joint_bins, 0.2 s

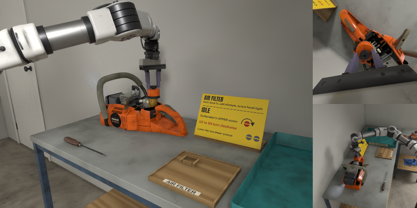R joints 13 104 -99 69 -73 87 150, 825 227 206, 0 0 -100, -100 9 0, 38. Torso joints 677. Base. Camera 356 -638 364, 47 85 -24, 87 -49 -4

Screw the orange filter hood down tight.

128 124 133 128 123 131 44 89 128 128 128 128
